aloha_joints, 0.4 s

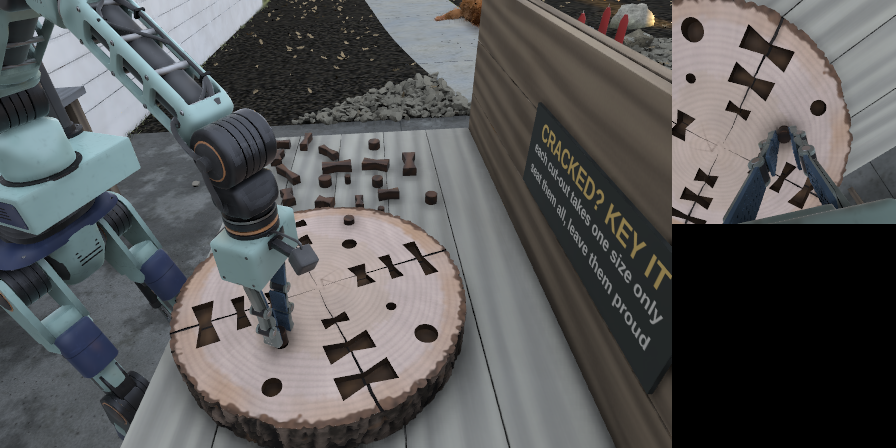R joints 10 51 -3 73 2 56 -12, 627 -118 104, 0 0 -100, -1 -100 0, 20. Torso joints 400. Base. Camera 904 -437 574, -37 72 -59, 91 40 -8
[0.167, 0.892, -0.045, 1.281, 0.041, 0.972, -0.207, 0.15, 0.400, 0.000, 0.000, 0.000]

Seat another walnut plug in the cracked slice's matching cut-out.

[0.168, 0.923, -0.044, 1.279, 0.041, 0.945, -0.209, 0.00, 0.400, 0.000, 0.000, 0.000]
